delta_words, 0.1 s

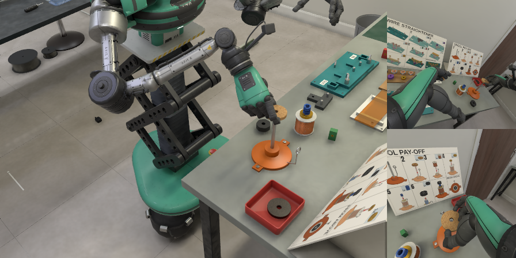R 164 626 735, 54 84 0, 1 0 -100, 33, tips 15 14 111, 16 79 111, 6 45 62, -10 43 56, -22 42 51. L 323 534 1082, -57 49 -66, -74 4 67, 96, tips 15 12 123, 21 -106 124, 4 -106 125, -13 -107 122, -28 -104 102. Camera 779, -5 67 74, 100 7 0

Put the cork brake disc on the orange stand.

R left 1 down 8 away 1 tipaway 0 close 15t500509499i501492499m500500500r500500500l500500500 L right 0
